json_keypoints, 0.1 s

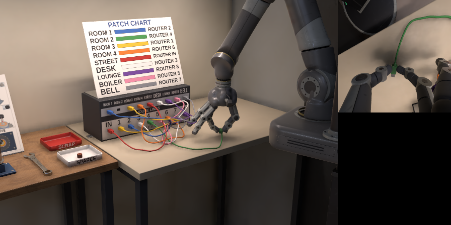R 447 -27 40, 6 -6 -100, 71 70 0, 10, tips 0 -18 175, 30 110 168, 0 15 177, -30 121 160. Base. Camera -402 1374 604, 59 -75 -29, -78 -62 0
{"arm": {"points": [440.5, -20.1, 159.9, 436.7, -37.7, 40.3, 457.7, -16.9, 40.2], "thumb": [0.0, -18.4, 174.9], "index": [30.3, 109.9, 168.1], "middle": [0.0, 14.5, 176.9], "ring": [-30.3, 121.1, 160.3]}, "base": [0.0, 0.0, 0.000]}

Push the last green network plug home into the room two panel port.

{"arm": {"points": [440.9, -21.0, 168.2, 440.1, -35.4, 48.7, 454.3, -21.3, 48.6], "thumb": [0.0, -8.3, 171.1], "index": [30.3, 102.1, 173.0], "middle": [0.0, 0.0, 170.6], "ring": [-30.3, 112.9, 166.4]}, "base": [-0.1, 0.0, 0.000]}
